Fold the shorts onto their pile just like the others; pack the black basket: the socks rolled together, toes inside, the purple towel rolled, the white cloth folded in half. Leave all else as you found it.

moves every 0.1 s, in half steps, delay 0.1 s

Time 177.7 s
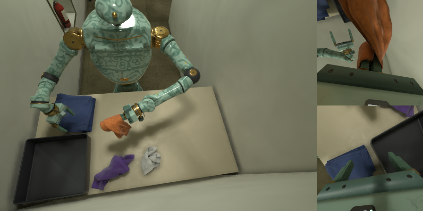C565 R389738325530594484484488402101e351723393 L457703314413519454528443423006e565679378

L500516503472508479500
L500514503472508479500
L500514500472508479500
L498514501472508479500
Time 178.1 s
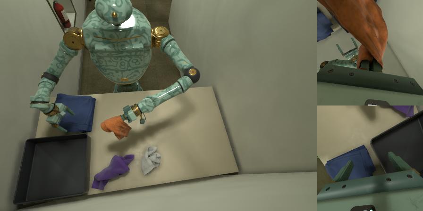C565 R389738325530594484484488402101e351723393 L457706314414523455514425436006e564677377

L498514501472510479500
L498514501473510480500
L501514502472510482500
L501508502470510483500
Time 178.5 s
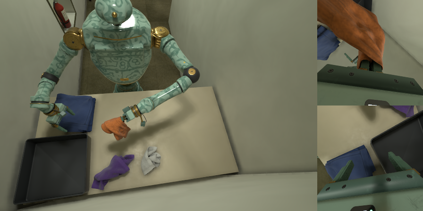C565 R389738325530594484484488402101e351723393 L457710314414527456497412452006e563675376

L500502500470510483500
L498500501470508483500
L498500501470508483500
L500498503469510484500
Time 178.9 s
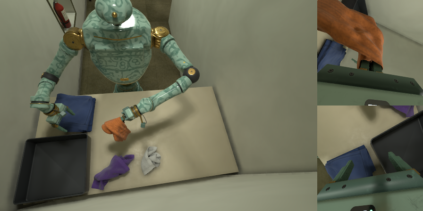C565 R389738325530594484484488402101e351723393 L457711314415528456482405474006e562675376

L501498502470510486500
L501498502470510486500
L500498500472510485500
L500500500482506491500
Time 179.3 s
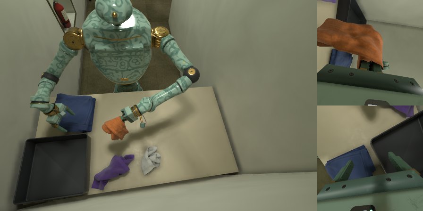C565 R389738325530594484484488402101e351723393 L457711314415528456470405497006e562675376

hold
hold
hold
hold
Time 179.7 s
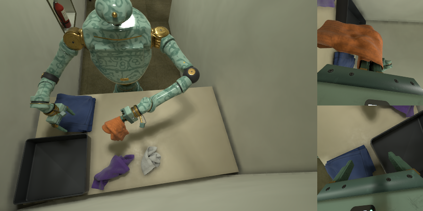C565 R389738325530594484484488402101e351723393 L457711314414528456468405502006e562675376

hold
hold
hold
hold
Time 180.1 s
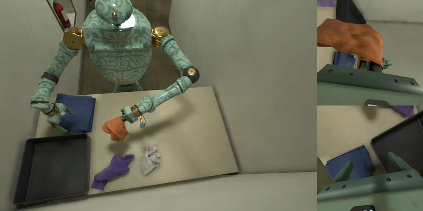C565 R389738325530594484484488402101e351723393 L457711314414528456468405502006e562675376

L500498503499500498500
hold
hold
L500498500
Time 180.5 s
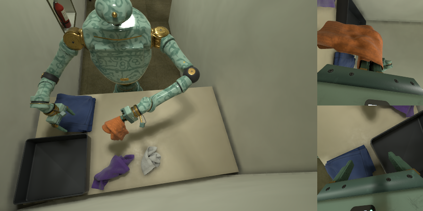C565 R389738325530594484484488402101e351723393 L457711314415528456468405503006e562674376

hold
hold
hold
hold
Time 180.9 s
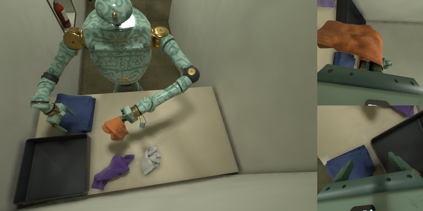C565 R389738325530594484484488402101e351723393 L457711314415528456468405503006e562674376

hold
hold
hold
hold
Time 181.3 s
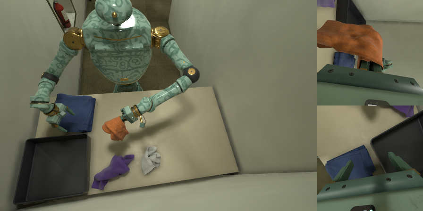C565 R389738325530594484484488402101e351723393 L457711314415528456468405503006e562674376

hold
hold
hold
hold
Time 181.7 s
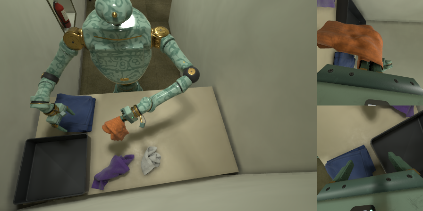C565 R389738325530594484484488402101e351723393 L457711314415528456468405503006e562674376

hold
hold
hold
hold
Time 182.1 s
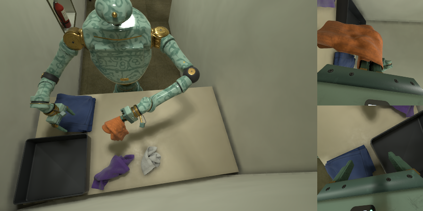C565 R389738325530594484484488402101e351723393 L457711314415528456468405503006e562674376

hold
hold
hold
hold
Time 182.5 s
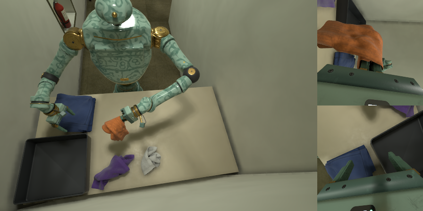C565 R389738325530594484484488402101e351723393 L457711314415528456468405503006e562674376

hold
L498500501484506493500
L498500501466510484500
L501498502461512481500
